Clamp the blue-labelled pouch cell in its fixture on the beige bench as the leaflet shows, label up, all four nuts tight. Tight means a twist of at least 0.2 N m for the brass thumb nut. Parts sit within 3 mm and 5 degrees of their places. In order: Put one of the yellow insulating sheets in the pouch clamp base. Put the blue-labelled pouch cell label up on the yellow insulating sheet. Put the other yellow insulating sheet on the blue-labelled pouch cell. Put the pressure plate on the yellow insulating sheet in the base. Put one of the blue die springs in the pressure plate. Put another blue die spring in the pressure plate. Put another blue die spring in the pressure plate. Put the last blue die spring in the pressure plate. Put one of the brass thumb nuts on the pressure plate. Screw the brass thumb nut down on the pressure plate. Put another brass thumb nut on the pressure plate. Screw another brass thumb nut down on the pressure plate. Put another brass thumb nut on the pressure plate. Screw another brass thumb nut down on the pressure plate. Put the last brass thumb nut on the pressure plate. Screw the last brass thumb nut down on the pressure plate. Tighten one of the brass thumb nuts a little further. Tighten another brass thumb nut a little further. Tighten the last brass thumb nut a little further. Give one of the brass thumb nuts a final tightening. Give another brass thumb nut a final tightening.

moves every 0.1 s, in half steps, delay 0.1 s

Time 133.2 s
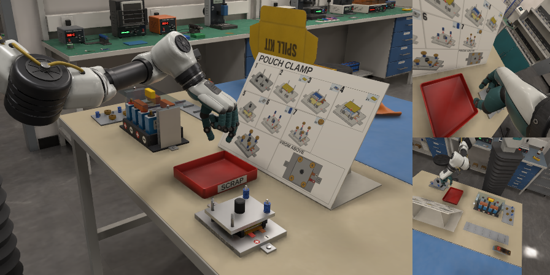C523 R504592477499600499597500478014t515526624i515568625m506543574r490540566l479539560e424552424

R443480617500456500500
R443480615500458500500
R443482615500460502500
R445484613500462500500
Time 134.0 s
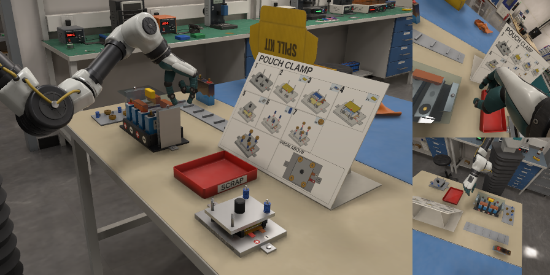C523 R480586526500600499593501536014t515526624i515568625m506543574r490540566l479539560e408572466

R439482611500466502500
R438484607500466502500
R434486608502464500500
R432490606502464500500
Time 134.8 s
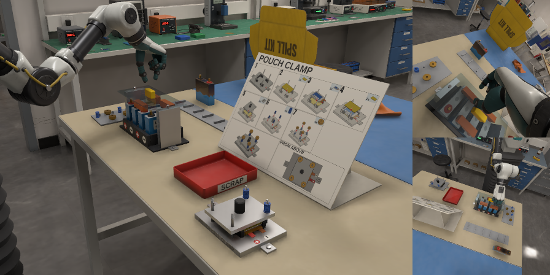C523 R453583573499600499561501579014t515526624i515568625m506543574r490540566l479539560e389566502

R421530591502458500500
R421544587502456500500
R420556579502456500500
R423564568502456500500
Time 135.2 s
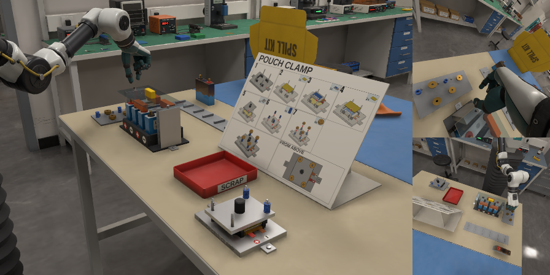C523 R436592593499600498533502594014t515526624i515568625m506543574r490540566l479539560e382561510

R428570558502460500500
R445564545502470500500
R466552525502482500500
R487532509502492500500
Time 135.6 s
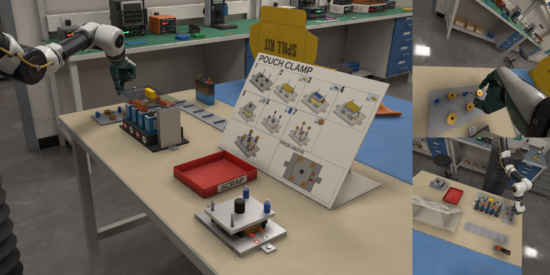C523 R423606604500600499508501600014t515526624i515568625m506543574r490540566l479539560e380557515

R494514500
R498500498502500500500
hold
hold
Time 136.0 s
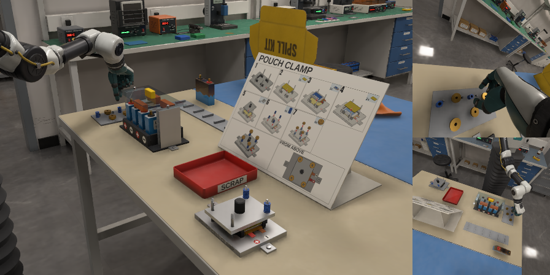C523 R422609605500600500505500600014t515526624i515568625m506543574r490540566l479539560e380557515

hold
hold
R500498498
hold
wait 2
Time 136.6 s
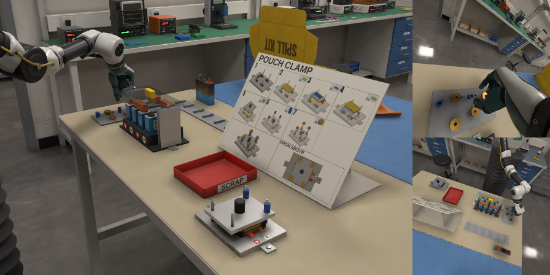C523 R423609605500600500505500600014t515526624i515568625m506543574r490540566l479539560e380557515

R496512500
R494528500
R494534498
R496532498
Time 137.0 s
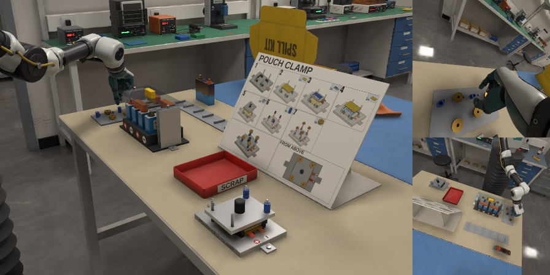C523 R422614605500600500505500600014t515526624i515568625m506543574r490540566l479539560e380557515

R498528498
R498522498
R498510498
hold
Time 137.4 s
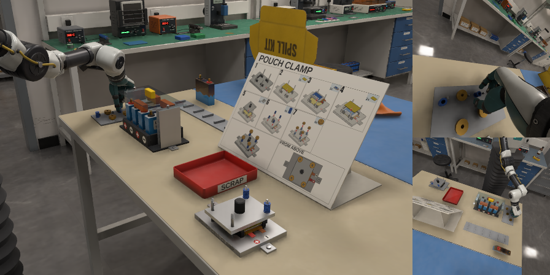C523 R422620605500600500505500600014t515526624i515568625m506543574r490540566l479539560e381556515

hold
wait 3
R496496500
hold
hold
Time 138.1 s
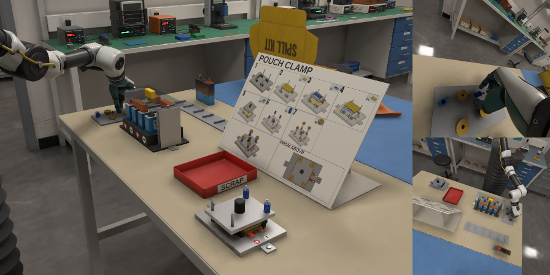C523 R422620605500600500505500600014t515526624i515568625m506543574r490540566l479539560e381556515

hold
Rt500504500i500495500
hold
Ri500495500
Rt500503500i501494500
Rt500503500
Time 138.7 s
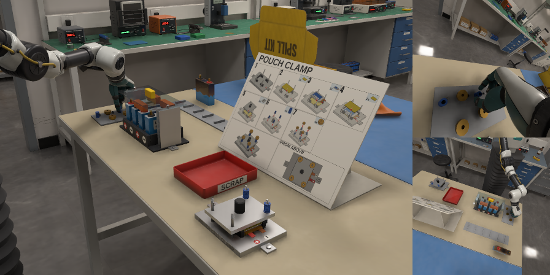C523 R422620605500600500505500600008t515530624i515563626m506543574r490540566l479539560e381556515

Ri501494500
Rt500503500i500494500
Rt500499500i500497500
Rt500504499i500496498m500500499r500500499l500500499
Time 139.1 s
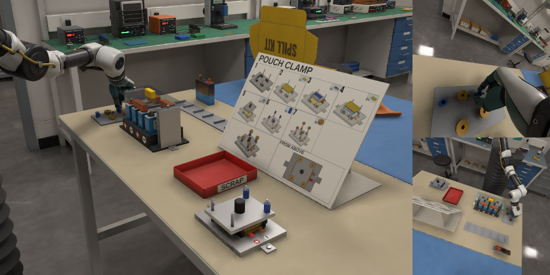C523 R422620605500600500505500600004t515532624i516558626m506544574r490540566l479539560e381556515

Rt500508498i501493497m500500497r500500497l500500497
R498484500
R498458498t500509498i501493498m500500497r500500497l501500497
R507430489500506500500t501508498m500500497r500500497l501501497
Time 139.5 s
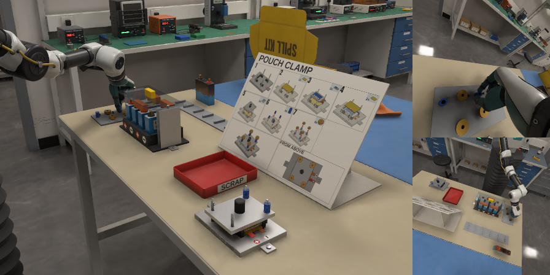C523 R422618605500600500506500600002t515533624i516557625m506544572r490540564l479539557e381557515

R526410472498520500500m500500497r500500497
R546400454498532500500t501508498i502491497m500500497r500500497l500500498
R559404439496540500500m500500497r500500497l500500498
R568414428494546502500m500500497l500500498
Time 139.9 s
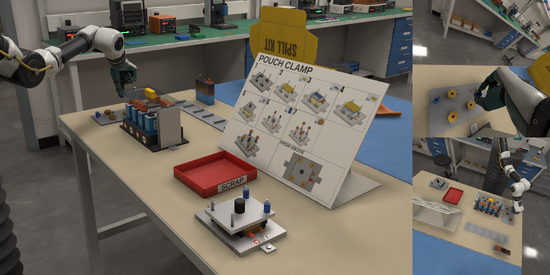C523 R429599598500600499522501598002t515533624i516557626m506544568r490540560l479540554e380561510

R570424422496550502500i501492497m500500497r500501498l500501498
R573436414498552500500
R573450406498554500500m500500497r500501499l500501499
R572462398498558500500
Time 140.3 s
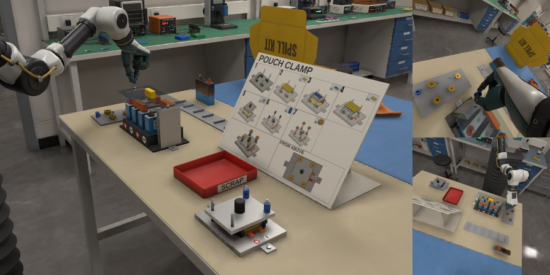C523 R445585581498600498556503583002t515533624i516557625m506544565r491541558l479540552e386565504

R572474392498560500500m500501498r499501499l500501499
R567486388500558498500
R563494385500558496500
R557500383500558496500r500501499
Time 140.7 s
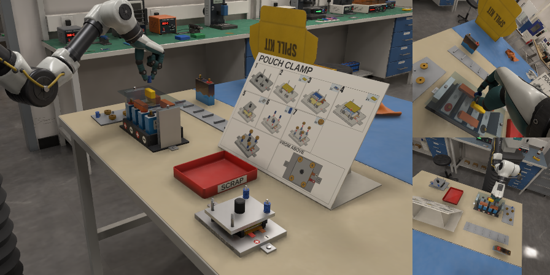C523 R460581557498600500585502552003t515533624i516557625m506545563r490541557l478541551e393571492

R551504382498558496500
R546508380498558496500
R542508378500556496500
R540508378498556496500
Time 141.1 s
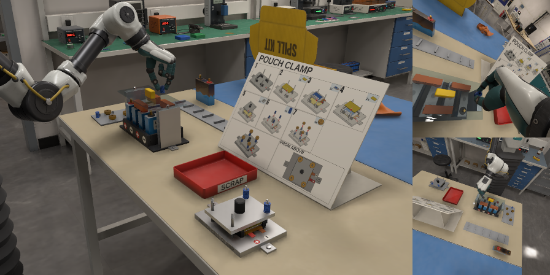C523 R471582532500600500599500512003t515533624i516557625m506545563r490542556l478542551e401574475

R538510379498554498500
R536510379498554498500
R536510375498554498500t501507498i501494498r500501500
R534510377498552500500t501508498i501493498
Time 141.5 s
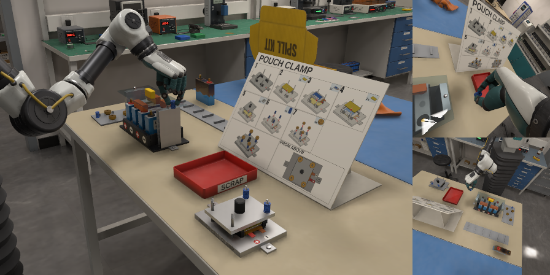C523 R479585509502600499597498476003t515533624i516557625m506545563r490542556l478542551e407574460

R532512377500552500500i501492498
R532512377500554500500
R532512377500554500500i501491497
R534514379500554500500
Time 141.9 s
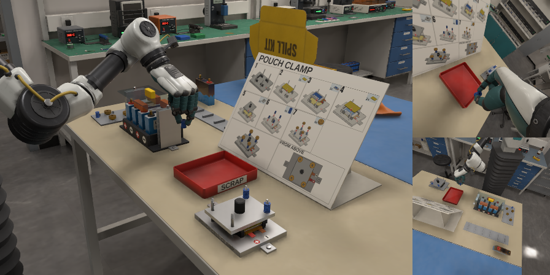C523 R487589479501600499577498437003t516533624i516557626m506545563r490543556l478542551e419561431

R534514379500552500500
R534516379500554500500
R534516379502556500500
R533518381502556500500
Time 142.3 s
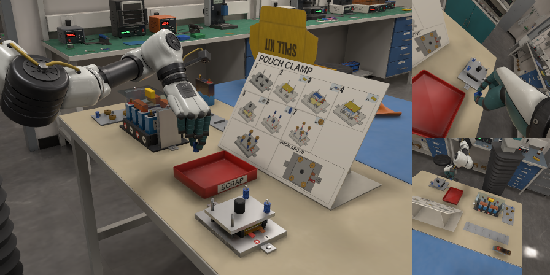C523 R494593455501600499551498414003t516533624i516557626m506545563r490543556l478542551e425546418

R529522385502556500500
R519528410502546500500
R510532445500528500500
R502526476500512500500
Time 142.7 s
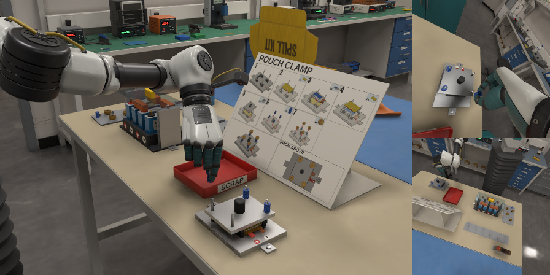C523 R501599430500600501512501401003t516533624i516557626m506545563r490543556l478542551e428538415

R498512494498504500500
Rt500507498i501494498
Rt499505499i500496499m500500502r500500501l500500501
Rt499504499m500499503r500499502l500499502
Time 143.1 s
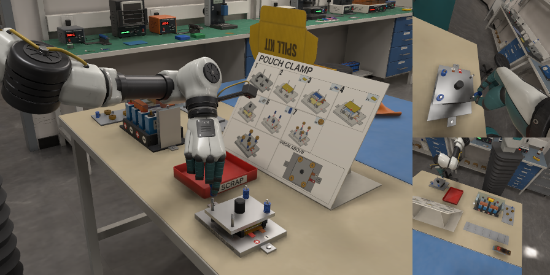C523 R501602429500600500508500400003t516533624i516557626m506545563r490543556l478542551e427541417

R494498500m500499504r500499503l501499503
R494500500t500504499
R494502500
R496504500
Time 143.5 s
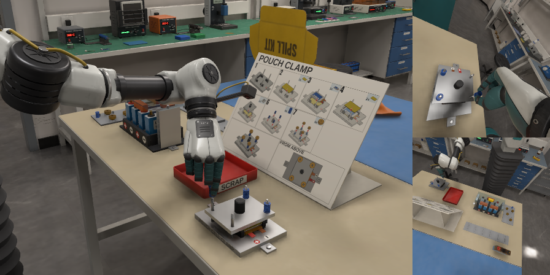C523 R501603428500600500508500400003t515533624i516558626m506544567r490542559l479541554e427542417

R496504500
R496506500
R496506500
R498506500
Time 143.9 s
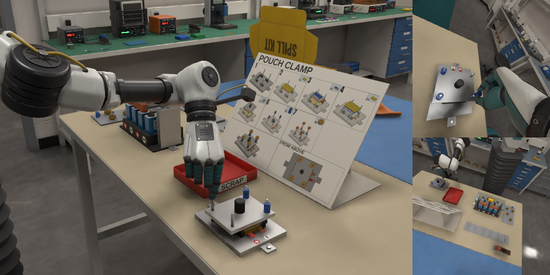C523 R501605428500600500508500400003t515533624i516558626m506544567r490542559l479541554e426544418

R498506502
R496506502
R496506500
R498506500
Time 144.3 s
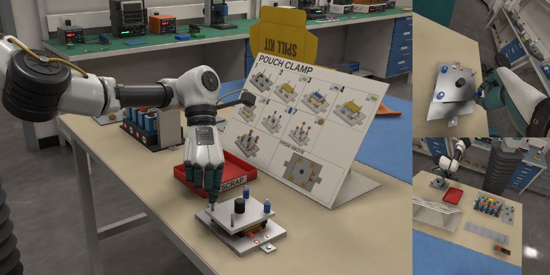C523 R501607429500600500508500400003t515533624i516558626m506544567r490542559l479541554e425546419

R498506500
R496506500
R496506500
R496506500
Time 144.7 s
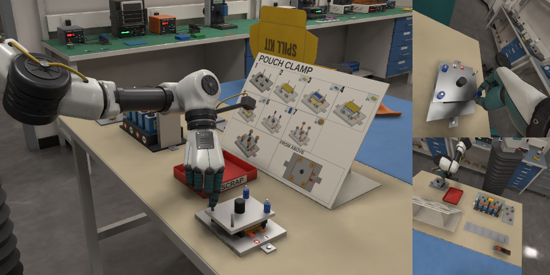C523 R501610428500600500509500400003t515533624i516558626m506544567r490542559l479541554e425548420

R498506500
R498506500
R496504500
hold
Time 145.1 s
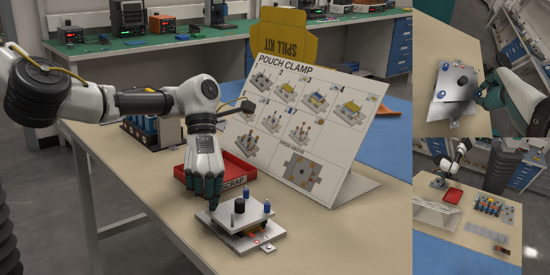C523 R501612428500600500508500400003t515533624i516558626m506544567r490542559l479541554e424550422

hold
Rt500503499i500497499m500500501r500500501
Rt500501500i500499500r500500501
Rt500499500i500501500m500500499r500500499
Rt500497500i500503500m500500499r500500499
Rt500495500i499505500
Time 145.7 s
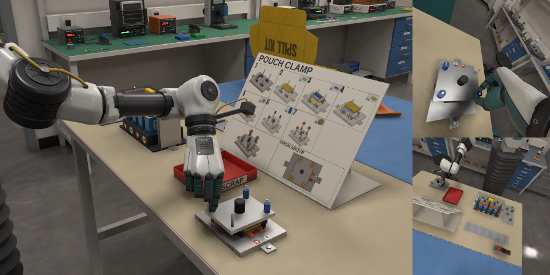C523 R501612428500600500508500400005t515531625i516559626m506544567r490542559l479541554e424550422

Rt500491500i499511499m500499503r500500502l500500502
Rt500495500i499508499m500499505l500499504
Rt500498500m500500505
Ri500501500m500500504r500500502l500499503
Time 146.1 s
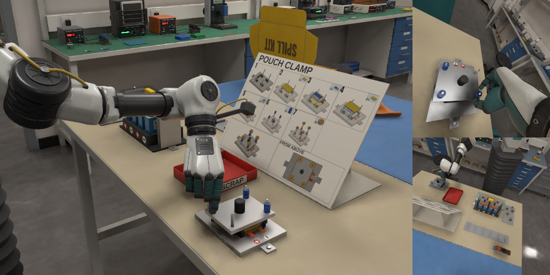C523 R501612428500600500508500400016t515525625i515568625m506543571r490542561l479540557e424550422

Rt500501500
Rm500500502r500500502
Rr499500502l500500501
hold
Rr500499501
R498492502r500499501
R498472500
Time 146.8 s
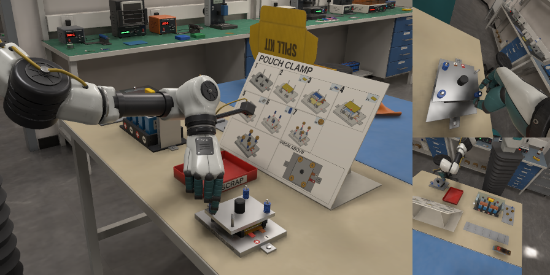C523 R501612428500600500508500400015t515526625i515568625m507543574r490541565l478539560e424550422

R498448504500496500500r500499501
R494432521500480500500
R491430543500464500500
R485448563500452500500
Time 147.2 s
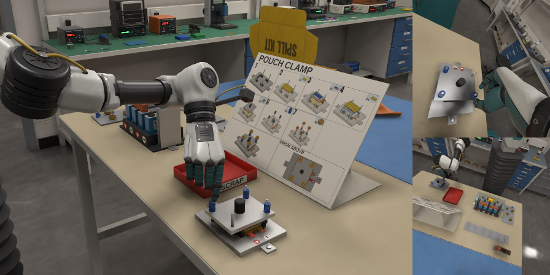C523 R501601431501600500518500402015t515526624i515568625m507543574r490540566l478539560e427536413

R482468576500444502500
R481478584500440502500
R479478588500442502500
R475480592500442502500
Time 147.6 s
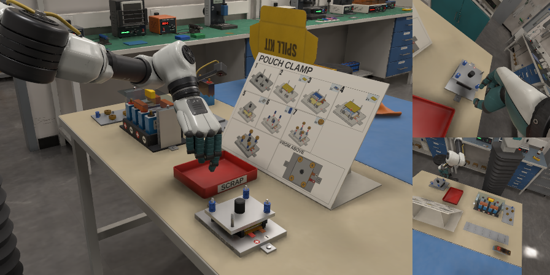C523 R497595448500600499556499417015t515526625i515568625m507543574r490540566l478539560e430526410

R472480597500442502500
R470480601500440500500
R471482607502440500500
R469482611502442500500
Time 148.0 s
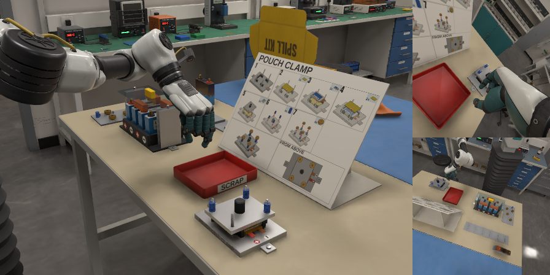C523 R492591468500600499586500449015t515526625i515568625m507543574r490540566l478539560e424544415

R467482611500442500500
R463484613500442500500
R461484618500442500500
R459484618500440500500
